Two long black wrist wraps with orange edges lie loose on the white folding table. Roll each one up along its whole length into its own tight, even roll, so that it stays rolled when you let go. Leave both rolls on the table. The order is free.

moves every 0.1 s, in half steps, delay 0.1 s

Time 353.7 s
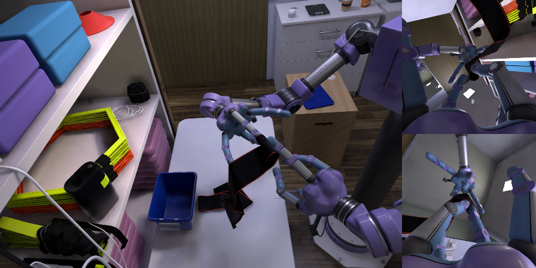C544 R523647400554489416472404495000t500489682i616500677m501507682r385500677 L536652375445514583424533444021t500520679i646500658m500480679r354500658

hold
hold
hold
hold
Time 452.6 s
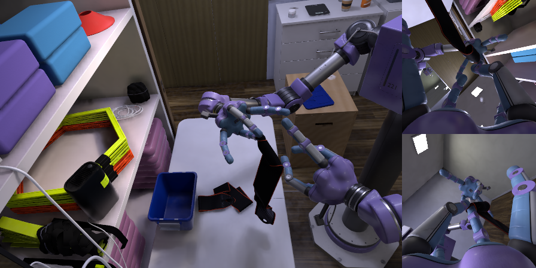C544 R522643400553486417525597500000t500489682i616500677m500507682r385500677 L542646379446514583420520444020t500520679i646500657m500480678r356500659

hold
hold
hold
hold
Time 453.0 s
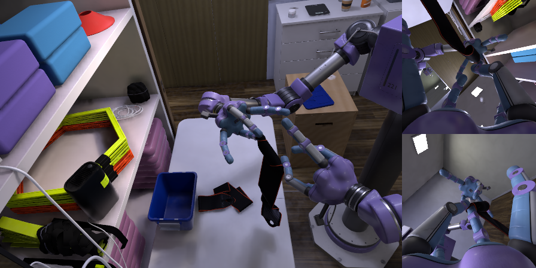C544 R522643400553486417525597500000t500489682i616500677m500507682r385500677 L542646379446514583420520444020t500520679i646500657m500480678r356500659

hold
hold
hold
hold
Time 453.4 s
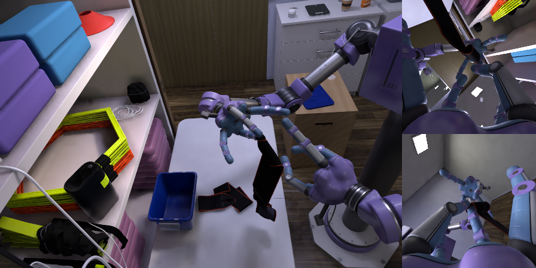C544 R522643400553486417525597500000t500489682i616500677m500507682r385500677 L542646379446514583420520444020t500520679i646500657m500480678r356500659

hold
hold
hold
hold
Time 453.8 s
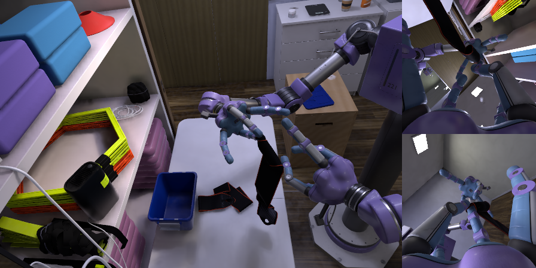C544 R522643400553486417525597500000t500489682i616500677m500507682r385500677 L542646379446514583420520444020t500520679i646500657m500480678r356500659

hold
hold
hold
hold
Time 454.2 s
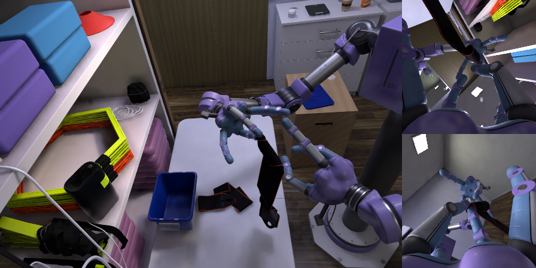C544 R522643400553486417525597500000t500489682i616500677m500507682r385500677 L542646379446514583420520444020t500520679i646500657m500480678r356500659

hold
hold
hold
hold
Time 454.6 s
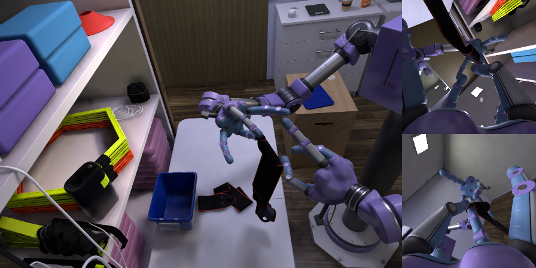C544 R522643400553486417525597500000t500489682i616500677m500507682r385500677 L542646379446514583420520444020t500520679i646500657m500480678r356500659

hold
hold
hold
hold
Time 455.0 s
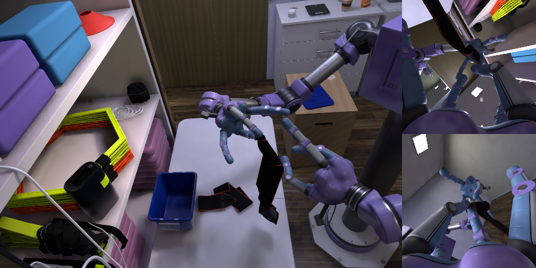C544 R522643400553486417525597500000t500489682i616500677m500507682r385500677 L542646379446514583420520444020t500520679i646500657m500480678r356500659

hold
hold
hold
hold
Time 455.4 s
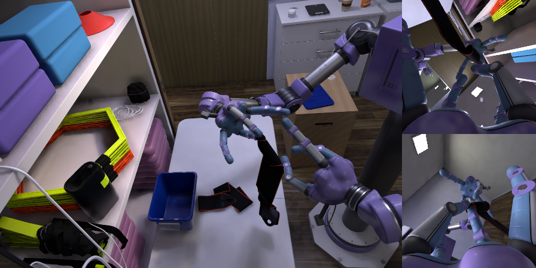C544 R522643400553486417525597500000t500489682i616500677m500507682r385500677 L542646379446514583420520444020t500520679i646500657m500480678r356500659

hold
hold
hold
hold
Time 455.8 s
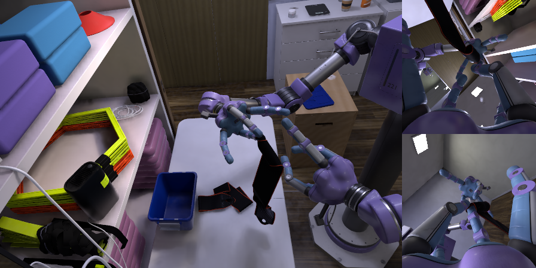C544 R522643400553486417525597500000t500489682i616500677m500507682r385500677 L542646379446514583420520444020t500520679i646500657m500480678r356500659

hold
hold
hold
hold
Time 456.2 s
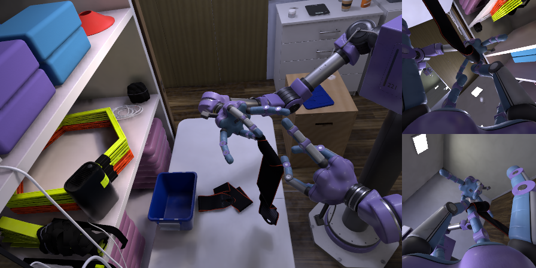C544 R522643400553486417525597500000t500489682i616500677m500507682r385500677 L542646379446514583420520444020t500520679i646500657m500480678r356500659

hold
hold
hold
hold
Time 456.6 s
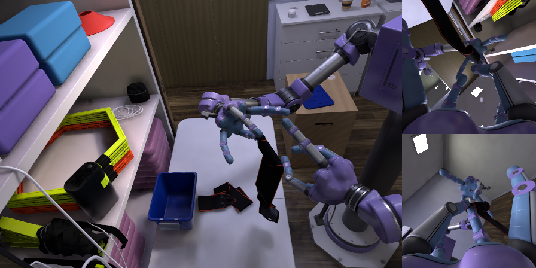C544 R522643400553486417525597500000t500489682i616500677m500507682r385500677 L542646379446514583420520444020t500520679i646500657m500480678r356500659

hold
hold
hold
hold
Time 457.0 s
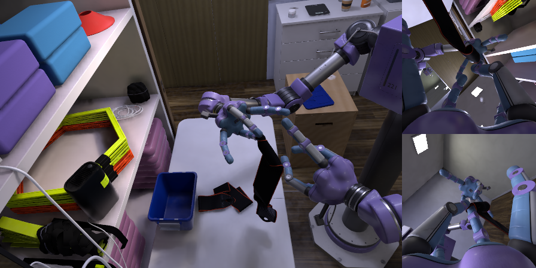C544 R522643400553486417525597500000t500489682i616500677m500507682r385500677 L542646379446514583420520444020t500520679i646500657m500480678r356500659

hold
hold
hold
hold
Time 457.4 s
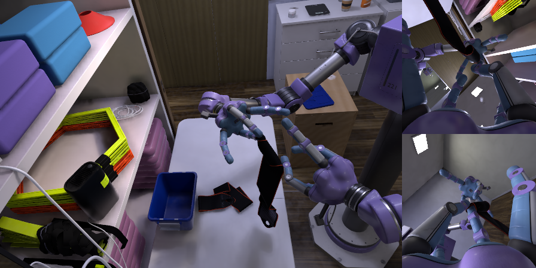C544 R522643400553486417525597500000t500489682i616500677m500507682r385500677 L542646379446514583420520444020t500520679i646500657m500480678r356500659

hold
hold
hold
hold
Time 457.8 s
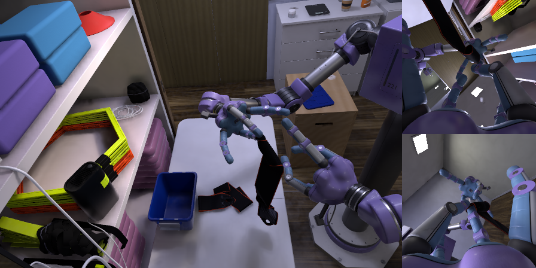C544 R522643400553486417525597500000t500489682i616500677m500507682r385500677 L542646379446514583420520444020t500520679i646500657m500480678r356500659

hold
hold
hold
hold
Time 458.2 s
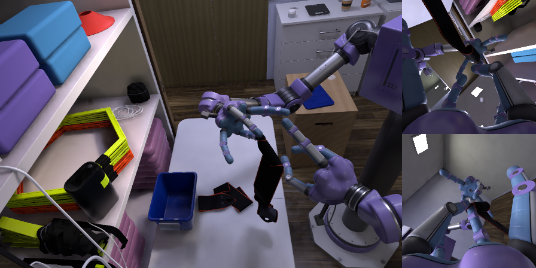C544 R522643400553486417525597500000t500489682i616500677m500507682r385500677 L542646379446514583420520444020t500520679i646500657m500480678r356500659

hold
hold
hold
hold
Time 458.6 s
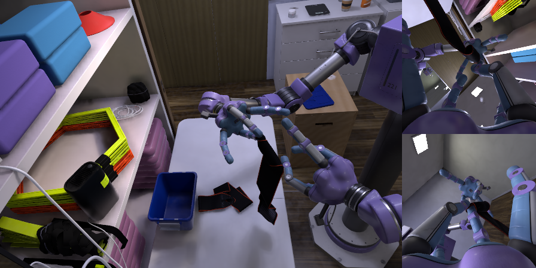C544 R522643400553486417525597500000t500489682i616500677m500507682r385500677 L542646379446514583420520444020t500520679i646500657m500480678r356500659

hold
hold
hold
hold
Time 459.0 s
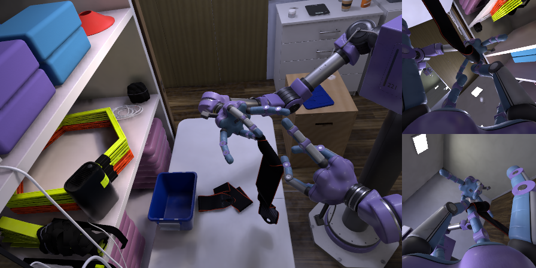C544 R522643400553486417525597500000t500489682i616500677m500507682r385500677 L542646379446514583420520444020t500520679i646500657m500480678r356500659

hold
hold
hold
hold
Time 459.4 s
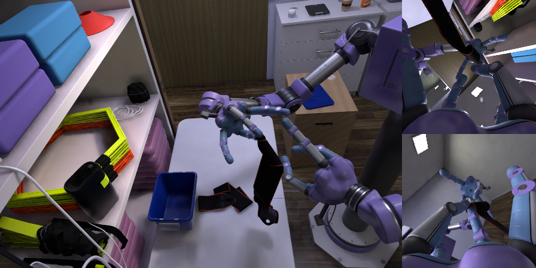C544 R522643400553486417525597500000t500489682i616500677m500507682r385500677 L542646379446514583420520444020t500520679i646500657m500480678r356500659

hold
hold
hold
hold
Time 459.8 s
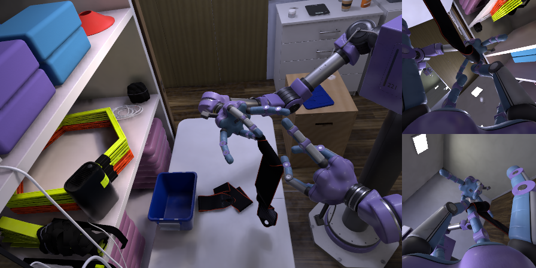C544 R522643400553486417525597500000t500489682i616500677m500507682r385500677 L542646379446514583420520444020t500520679i646500657m500480678r356500659

hold
hold
hold
hold
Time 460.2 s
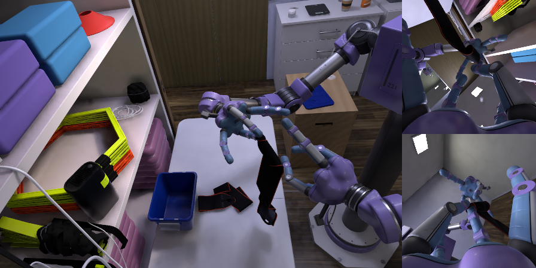C544 R522643400553486417525597500000t500489682i616500677m500507682r385500677 L542646379446514583420520444020t500520679i646500657m500480678r356500659

hold
hold
hold
hold
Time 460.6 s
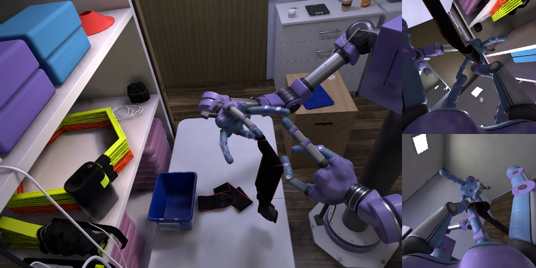C544 R522643400553486417525597500000t500489682i616500677m500507682r385500677 L542646379446514583420520444020t500520679i646500657m500480678r356500659

hold
hold
hold
hold
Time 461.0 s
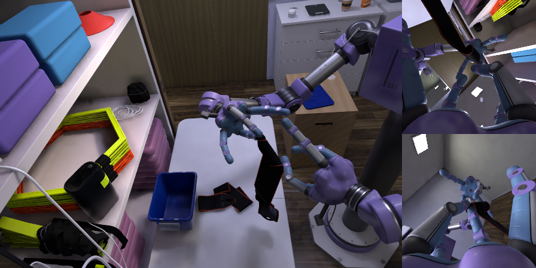C544 R522643400553486417525597500000t500489682i616500677m500507682r385500677 L542646379446514583420520444020t500520679i646500657m500480678r356500659

hold
hold
hold
hold
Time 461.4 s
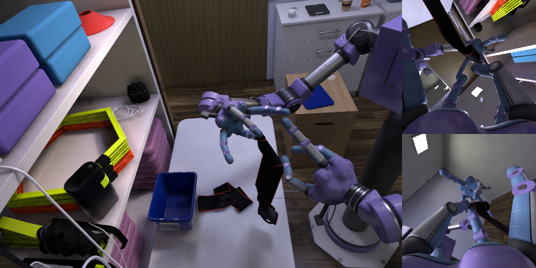C544 R522643400553486417525597500000t500489682i616500677m500507682r385500677 L542646379446514583420520444020t500520679i646500657m500480678r356500659

hold
hold
hold
hold
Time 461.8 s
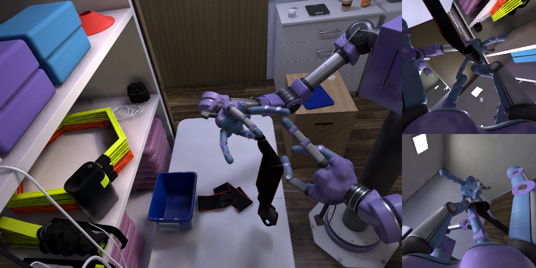C544 R522643400553486417525597500000t500489682i616500677m500507682r385500677 L542646379446514583420520444020t500520679i646500657m500480678r356500659

hold
hold
hold
hold
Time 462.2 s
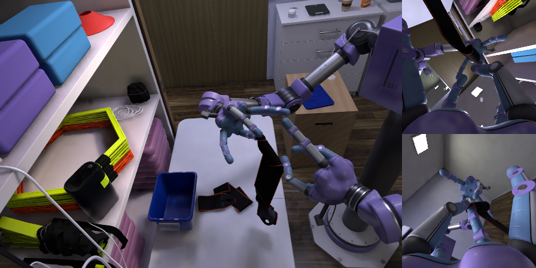C544 R522643400553486417525597500000t500489682i616500677m500507682r385500677 L542646379446514583420520444020t500520679i646500657m500480678r356500659

hold
hold
hold
hold
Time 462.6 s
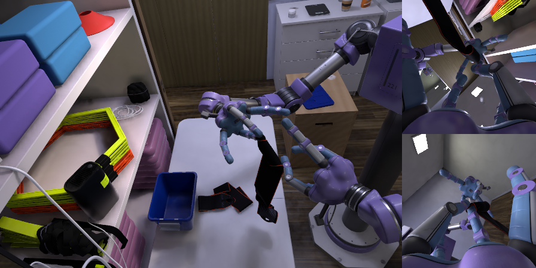C544 R522643400553486417525597500000t500489682i616500677m500507682r385500677 L542646379446514583420520444020t500520679i646500657m500480678r356500659

hold
hold
hold
hold
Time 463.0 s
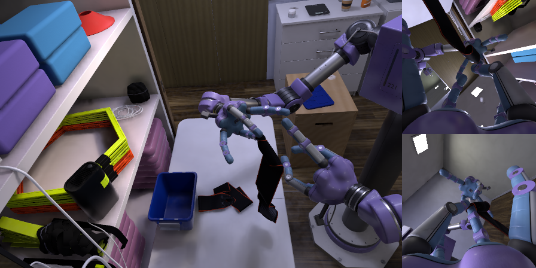C544 R522643400553486417525597500000t500489682i616500677m500507682r385500677 L542646379446514583420520444020t500520679i646500657m500480678r356500659

hold
hold
hold
hold
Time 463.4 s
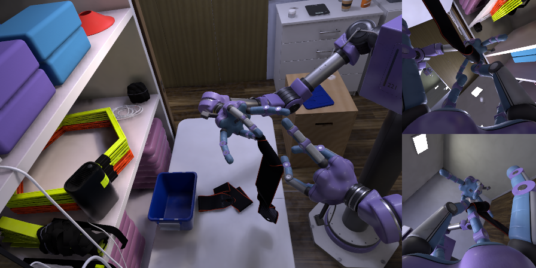C544 R522643400553486417525597500000t500489682i616500677m500507682r385500677 L542646379446514583420520444020t500520679i646500657m500480678r356500659

hold
hold
hold
hold
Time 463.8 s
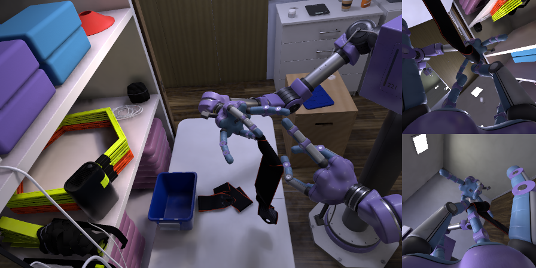C544 R522643400553486417525597500000t500489682i616500677m500507682r385500677 L542646379446514583420520444020t500520679i646500657m500480678r356500659

hold
hold
hold
hold
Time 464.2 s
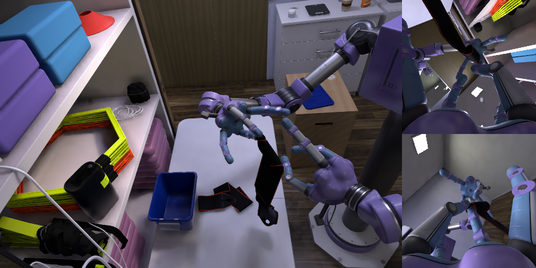C544 R522643400553486417525597500000t500489682i616500677m500507682r385500677 L542646379446514583420520444020t500520679i646500657m500480678r356500659

hold
hold
hold
hold
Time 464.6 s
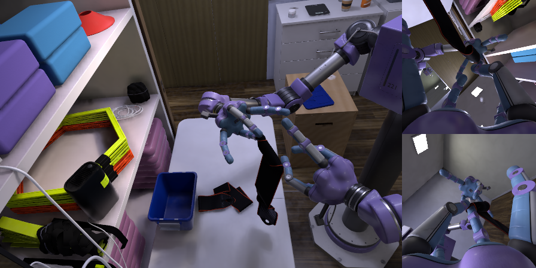C544 R522643400553486417525597500000t500489682i616500677m500507682r385500677 L542646379446514583420520444020t500520679i646500657m500480678r356500659

hold
hold
hold
hold
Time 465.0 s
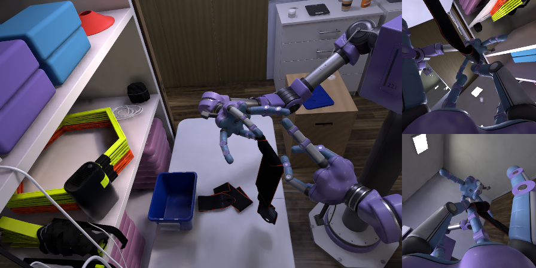C544 R522643400553486417525597500000t500489682i616500677m500507682r385500677 L542646379446514583420520444020t500520679i646500657m500480678r356500659

hold
hold
hold
hold
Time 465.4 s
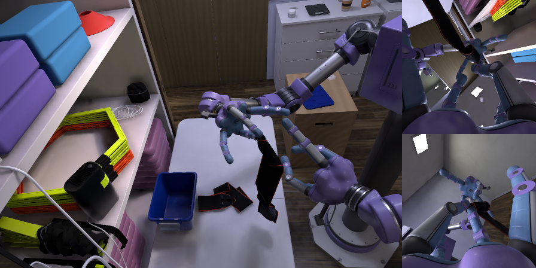C544 R522643400553486417525597500000t500489682i616500677m500507682r385500677 L542646379446514583420520444020t500520679i646500657m500480678r356500659

hold
hold
hold
hold
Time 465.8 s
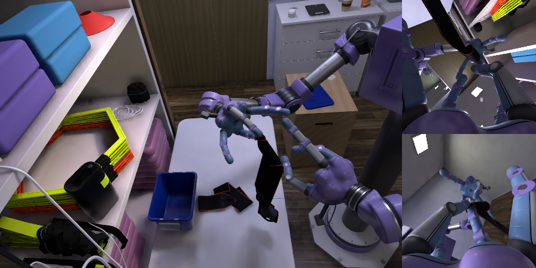C544 R522643400553486417525597500000t500489682i616500677m500507682r385500677 L542646379446514583420520444020t500520679i646500657m500480678r356500659

hold
hold
hold
hold
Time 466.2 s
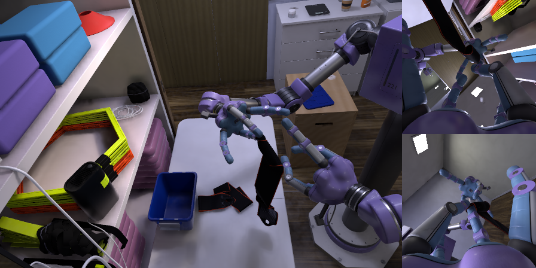C544 R522643400553486417525597500000t500489682i616500677m500507682r385500677 L542646379446514583420520444020t500520679i646500657m500480678r356500659

hold
hold
hold
hold
